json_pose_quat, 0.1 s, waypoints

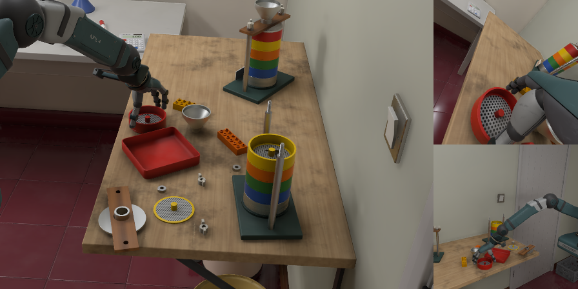R 267 692 34, 0 0 -100, 31 95 0, 96, tips 15 -21 119, 21 107 123, 4 110 123. Base. Camera 654 -562 815, -13 82 -55, 98 19 5
{"arm": {"position": [0.267, 0.692, 0.034], "rotation": [0.001, -0.156, -0.988, 0.002], "gripper": 0.096, "thumb": [0.015, -0.021, 0.119], "index": [0.021, 0.107, 0.123], "middle": [0.004, 0.110, 0.123]}, "base": [0.000, 0.000, 0.000]}

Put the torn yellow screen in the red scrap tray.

{"arm": {"rotation": [0.000, -0.163, -0.987, -0.001], "thumb": [0.016, -0.018, 0.120], "index": [0.021, 0.112, 0.121], "middle": [0.004, 0.113, 0.122]}}
